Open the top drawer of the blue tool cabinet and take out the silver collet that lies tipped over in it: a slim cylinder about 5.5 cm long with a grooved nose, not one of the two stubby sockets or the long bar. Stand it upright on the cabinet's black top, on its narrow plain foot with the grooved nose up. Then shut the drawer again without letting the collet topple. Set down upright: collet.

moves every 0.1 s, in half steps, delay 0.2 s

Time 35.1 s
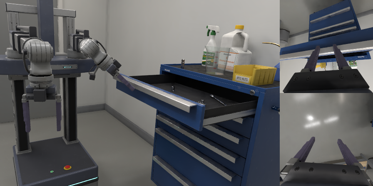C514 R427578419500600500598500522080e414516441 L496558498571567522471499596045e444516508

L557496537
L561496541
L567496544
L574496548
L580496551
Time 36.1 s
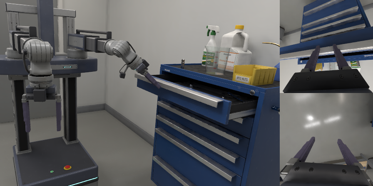C514 R427578419500600500598500522080e414516441 L529558519571567522471500596045e473516527

L570496544
L564496541
L559496538
L552496534
L546498531
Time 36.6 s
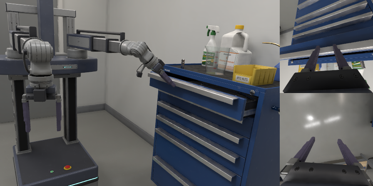C514 R427578419500600500598500522080e414516441 L548558530571567522471500596046e488516536

L539498526
L536496523
L531496520
L525496517
L518496513
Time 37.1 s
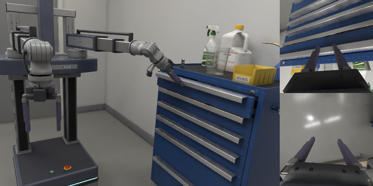C514 R427578419500600500598500522080e414516441 L559558537571567522471500596045e497516541

L515496510
L510498507
L506498506
hold
hold
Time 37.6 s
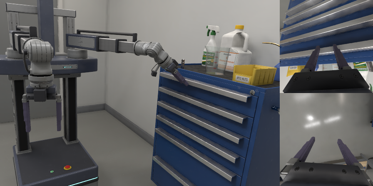C514 R428578419500600500598500522080e414516441 L563558540571567522471500596046e500516543

L500496500
hold
hold
hold
L479498493
L456498484500500500534
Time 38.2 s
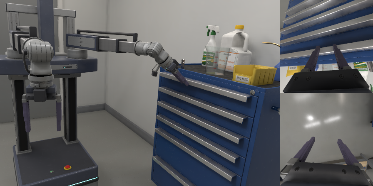C514 R428578419500600500598500522080e414516441 L564558540571567522471500596046e500516543

L434496472
L423496466
L420498466
L427498470
L441498476
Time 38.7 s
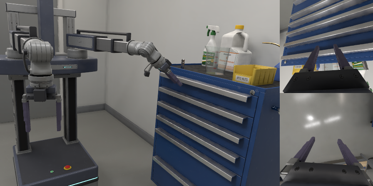C514 R428578419500600500598500522080e414516441 L550558534571567522471499596059e486516537

L459498484
L478498491
hold
hold
hold
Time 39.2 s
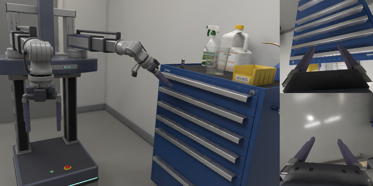C514 R428578419500600500598500522080e414516441 L539558529571567522471499596080e478516534

hold
hold
hold
hold
hold
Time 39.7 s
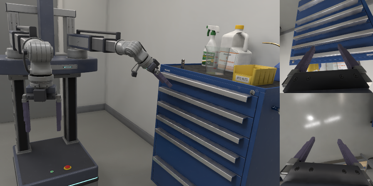C514 R427578419500600500598500522080e414516441 L539558529571567522471499596080e478516534

hold
hold
hold
hold
hold
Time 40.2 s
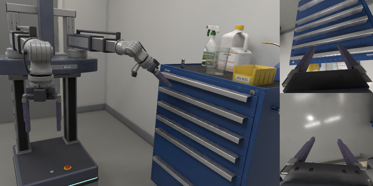C514 R427578419500600500598500522080e414516441 L539558529571567522471499596080e478516534

done
